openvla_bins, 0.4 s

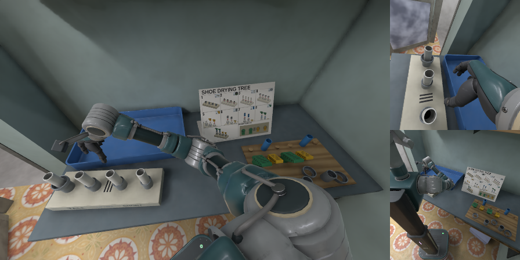R -372 93 526, -11 77 63, -87 -37 31, 74, tips 15 2 124, 24 91 126, 6 91 126, -10 40 66, -21 39 60. Base. Head -37 48. Camera 1475, 0 -67 -75

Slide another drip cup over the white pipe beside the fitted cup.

195 100 152 124 142 148 197 128 128 128 128 128 128 128 128 128 128 128 128 128 128 128 128 128 128 128 128
